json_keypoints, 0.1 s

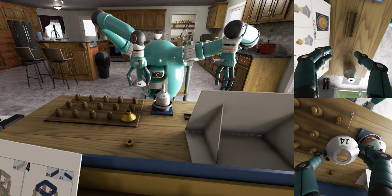R 413 -17 167, 0 1 -100, -57 82 1, 77, tips 0 -49 146, 12 45 147, -12 44 147. L 415 398 204, 0 -1 -100, -95 -30 0, 57, tips 0 37 146, 12 -37 147, -12 -37 147. Base. Camera 1119 260 423, -86 -28 -42, -31 95 0
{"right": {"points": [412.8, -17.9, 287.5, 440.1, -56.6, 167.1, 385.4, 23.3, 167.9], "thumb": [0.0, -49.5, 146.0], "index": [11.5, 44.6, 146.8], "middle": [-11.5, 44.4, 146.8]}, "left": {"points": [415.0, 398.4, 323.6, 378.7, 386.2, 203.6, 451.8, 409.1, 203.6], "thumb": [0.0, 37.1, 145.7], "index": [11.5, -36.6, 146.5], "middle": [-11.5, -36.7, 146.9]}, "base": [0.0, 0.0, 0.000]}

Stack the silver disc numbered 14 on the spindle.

{"right": {"points": [396.3, 30.2, 303.0, 417.5, -3.1, 182.5, 376.6, 68.1, 183.6], "thumb": [0.0, -40.2, 145.9], "index": [11.5, 39.1, 146.6], "middle": [-11.5, 35.5, 146.6]}, "left": {"points": [414.8, 398.8, 323.7, 378.6, 386.6, 203.7, 451.6, 409.4, 203.7], "thumb": [0.0, 37.3, 145.7], "index": [11.5, -36.0, 146.5], "middle": [-11.5, -36.8, 146.9]}}
